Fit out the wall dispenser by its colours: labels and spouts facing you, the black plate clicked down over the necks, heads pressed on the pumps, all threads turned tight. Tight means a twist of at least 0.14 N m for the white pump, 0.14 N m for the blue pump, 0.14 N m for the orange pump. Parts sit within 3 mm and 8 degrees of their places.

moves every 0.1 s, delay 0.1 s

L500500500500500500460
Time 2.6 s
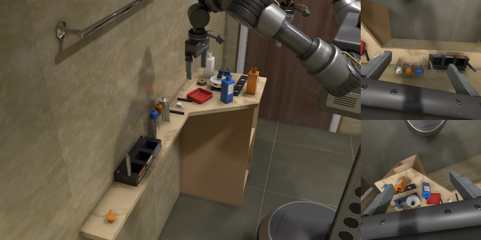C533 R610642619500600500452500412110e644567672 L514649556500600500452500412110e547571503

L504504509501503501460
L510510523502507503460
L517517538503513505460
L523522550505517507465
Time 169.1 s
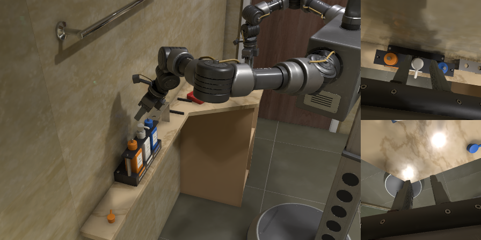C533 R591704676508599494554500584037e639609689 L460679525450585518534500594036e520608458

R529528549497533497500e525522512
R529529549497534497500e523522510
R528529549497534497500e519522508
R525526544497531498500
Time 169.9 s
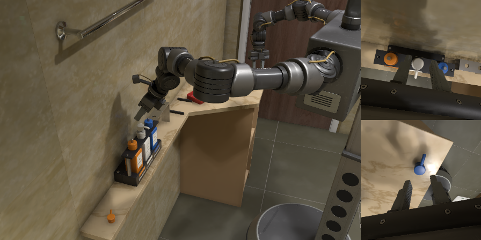C533 R610724710504598479598500520037e654627696 L460679525450585518534500594036e520608458

hold
R499500499
R499502500
R499509500500499500500
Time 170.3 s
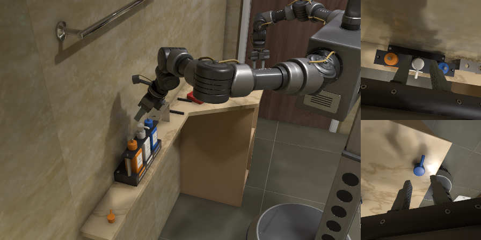C533 R610724710504598479598500520037e654627696 L460679524450585518534500594036e520608458

R499518499500498500500
R499523499
R499524500
R499521500
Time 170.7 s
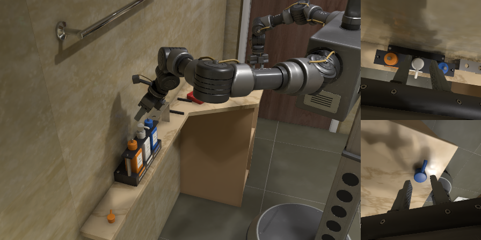C533 R610731710505598479598500522037e652631695 L460679525450585518534500594036e520608458

R500516499
R500508500
hold
hold
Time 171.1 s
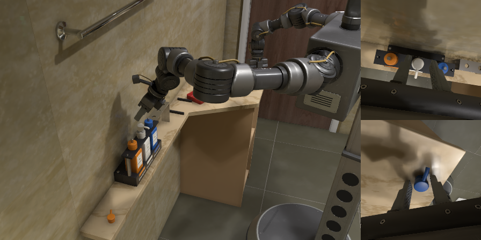C533 R609736710505598479598500522037e650636694 L460679525450585518534500594036e520608458

hold
R500499500500500500475
hold
R500500500
hold
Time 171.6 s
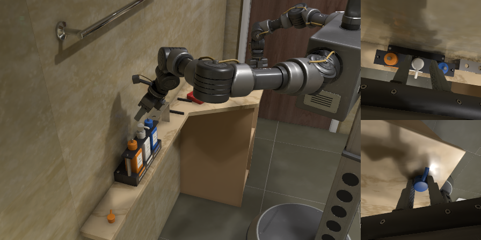C533 R609736710505598479598500522025e650635694 L460679525450585518534500594036e520608458

R500493498500501500500 L508501502499500498500
R499480495500503500500 L521503505498500494500
R496466486500509500500 L537506509496501489500
R492458472500516500500 L552508511495501485500e495488517
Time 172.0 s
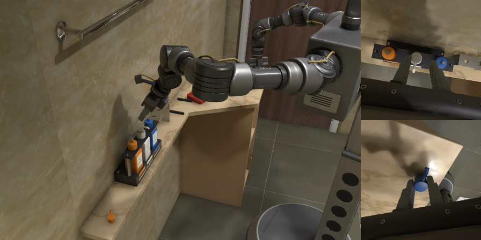C533 R609731708504598480598500519025e652633695 L466680526455588517534500594036e520607459

R489455462500520500500 L560509513494501483500e494486521
R488455457500521500500 L563510513493501482500e493488524
R487456456499522500500e513478503 L563511513493501482500e493490526
R486457455499522500500e507473501 L563511514493501481500e494486529
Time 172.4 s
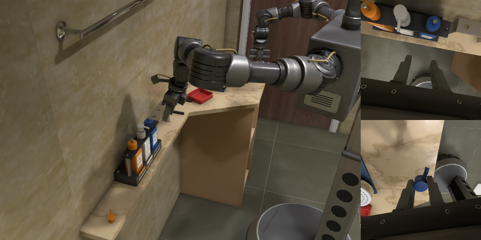C533 R605713693498598480600500491025e662625698 L490684531476597509536500593036e518603466

R486457454499522500500e502474499 L557509512493501483500e495485529
R487457454499522499500e498474497 L548506510494501486500e495490525
R487457455499522499500e493472495 L533504507496501490500e496497516
R486457454499522500500e489472494 L516502503e499499508
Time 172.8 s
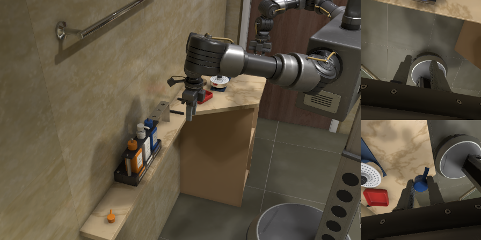C533 R599696675492598482592500461025e664614698 L511687536497600501537501593036e515598477

R486457453499522500500e487471492 L504501501
R486457454499522500500e483465488
R486456454499523499500e479462485
R487458455499522499500e477465483
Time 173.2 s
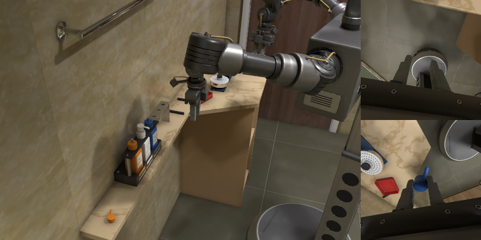C533 R594678657486598485576501435025e658602694 L513687536500600500537500593036e515598479

R489462459499520500500
R490468466500517500500
R494478478499512500500
R497489490
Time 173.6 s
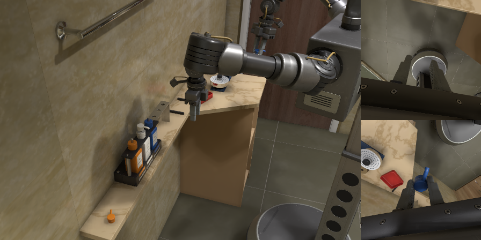C533 R589663641483598489556500417025e650589687 L513687536500600500537500593036e515598479

hold
R500501501500500500500
hold
B501500501
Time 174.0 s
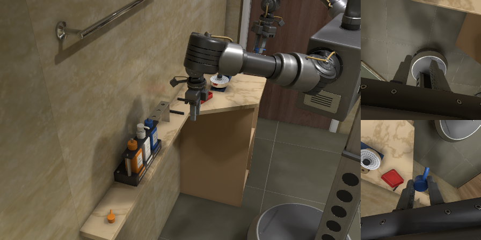C533 R589662640482598489553500416025e648587686 L513687536500600500537500593036e515598479

L500500499 B504500507
B511500520
B520501535
R497501500 L498501499 B528501549
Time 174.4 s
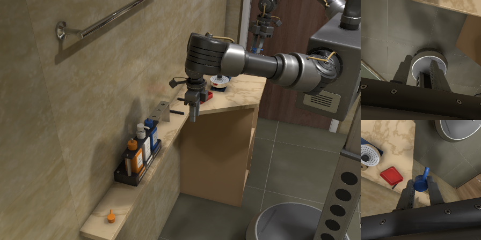C533 R584662639482598488557500418025e643587687 L512687533499600500534500594036e515598477

B533502559
B538502567
B541503572
R500499499 L500500499 B543503574
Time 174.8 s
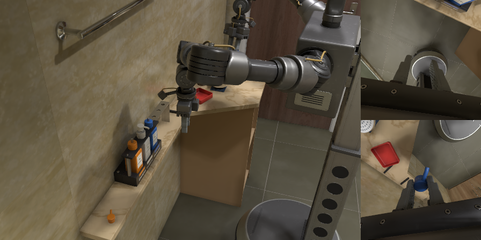C533 R554662632485598485571500429025e607587690 L502687514500600500516500599036e517598461

L500500499500499500500 B542503574
B540503569
B536502563
B531502554
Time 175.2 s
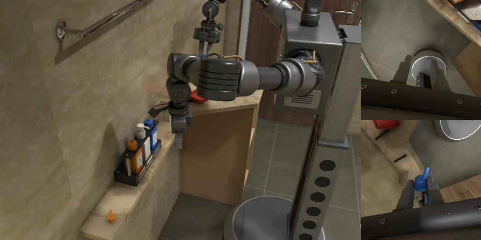C533 R521662616489598482584500446025e561587684 L497687490500600500494500600036e522598441

L502499501 B524501542
B516501529
L501499502500501500500 B508501514
R503499503
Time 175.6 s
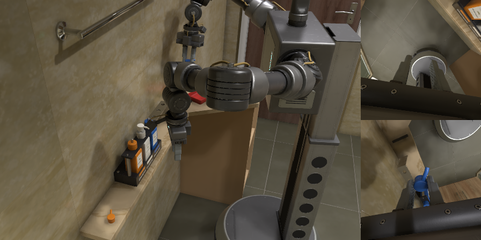C533 R506662605491598482590500456025e534587676 L496688478500600500483500598036e527598430

hold
L501499501
hold
hold
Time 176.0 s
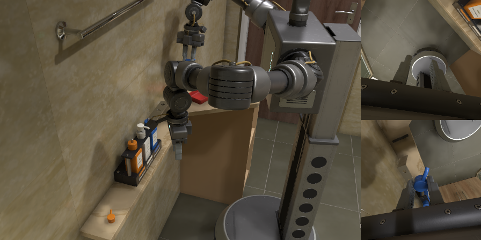C533 R507662606491598481590500456025e533587676 L496687478500600500483500599036e527598430

R491504487500505500500 B500500500
R483508473500511500500
R474513459500516500500
R468516450500520500500
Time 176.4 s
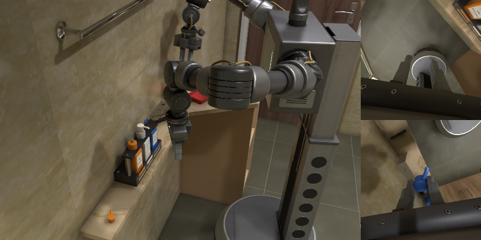C533 R502664599489598482585500447025e529588671 L496687478500600500483500599036e527598430

R465518445500522501500
R465517445500522501500e475508436
R466517446500522501500e480509434
R466517447500522501500e484513434
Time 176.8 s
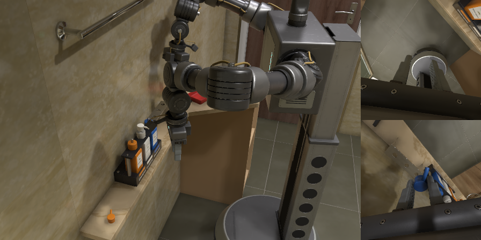C533 R488671578485598487566500425025e517591647 L496687478500600500483500599036e527598430

R466517446499522501500e488516431
R465518446499522501500e494517430
R465520446500522501500
R468522450500521502500
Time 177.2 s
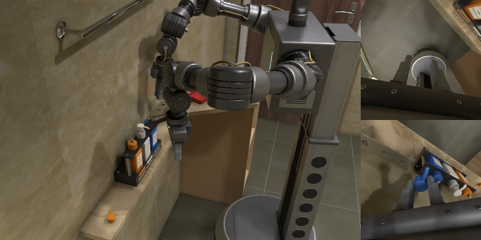C533 R475679556482598492540499408025e512597619 L496687478500600500483500599036e527598430

R476525462500517502500
R485525477500511502500
R493517491500506501500
R497507498
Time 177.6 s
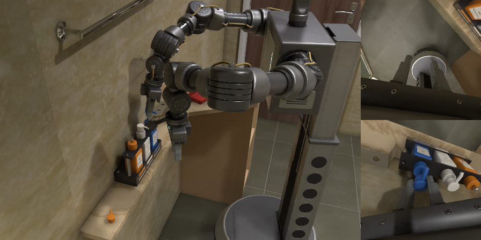C533 R466688542480598496520501402025e515607595 L496687477500600500483500599036e527598430

hold
hold
hold
R499501500
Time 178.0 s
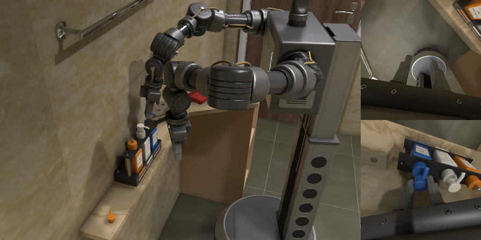C533 R466689542479598496519500402025e515609593 L496687478500600500483500599036e527598430

R499503500
R500504501499500500500
R500505500
R500506500
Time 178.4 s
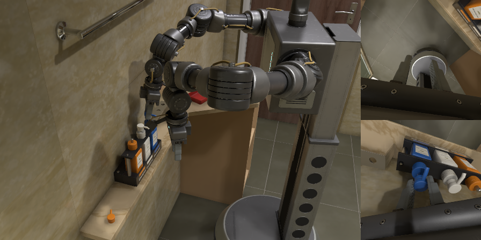C533 R466690542479598496519500402025e515610593 L496687478500600500483500599036e527598430

R500508500
R500508500
hold
hold
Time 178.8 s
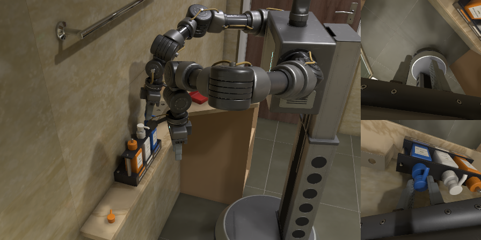C533 R466691542479598496519500402025e515611593 L496687478500600500483500599036e527598430

R500509500
R500513500
R500516500
R499518500
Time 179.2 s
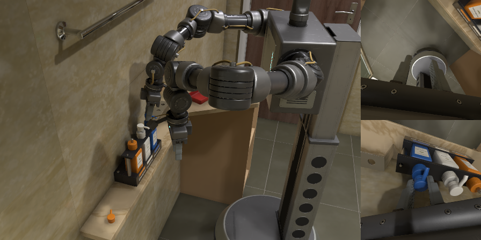C533 R466693542478597496519500402025e514611593 L496687478500600500483500599036e527598430

R499516500
R499515500
R499510500
R499504500
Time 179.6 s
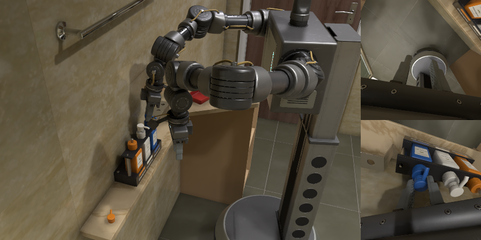C533 R466693542478597495519500402025e514612593 L497687478500600500483500599036e527598430

R499502500
R500500500
hold
hold
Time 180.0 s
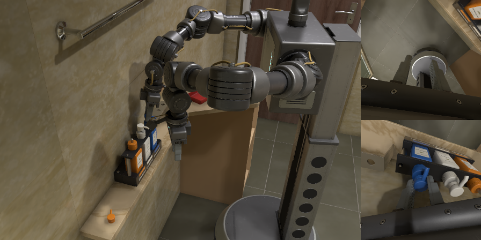C533 R466693542479598496519500402025e514612593 L496687478500600500483500599036e527598430

hold
hold
R500499500500500500512
hold
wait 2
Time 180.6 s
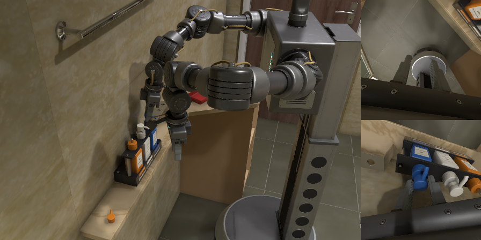C533 R466692542479598496519500402036e514611593 L496687478500600500483500599036e527598430

hold
hold
R500494501 L493504497500497501500
R500482501 L481512491499492504500
R500473500e504478498 L467522485498485506500
